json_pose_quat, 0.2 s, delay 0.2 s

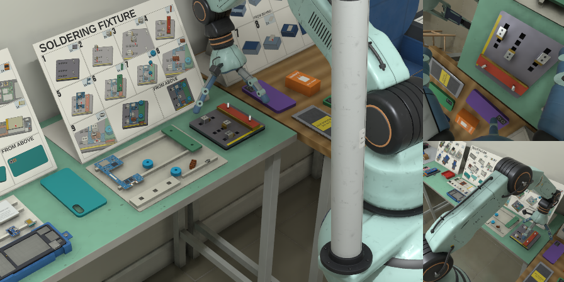R 485 -103 865, -39 -2 -92, 92 -2 -39, 142, tips 0 -106 131, 95 55 130, -94 55 130. Base. Camera -574 972 1841, 59 -55 -59, -68 -74 1
{"arm": {"position": [0.485, -0.103, 0.865], "rotation": [0.135, -0.697, -0.688, 0.149], "gripper": 0.142, "thumb": [0.000, -0.106, 0.131], "index": [0.095, 0.055, 0.130], "middle": [-0.094, 0.055, 0.130]}, "base": [0.000, 0.000, 0.000]}

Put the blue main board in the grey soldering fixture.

{"arm": {"position": [0.487, -0.092, 0.865], "rotation": [0.130, -0.682, -0.704, 0.150], "thumb": [0.000, -0.103, 0.132], "index": [0.091, 0.052, 0.132], "middle": [-0.089, 0.052, 0.132]}}
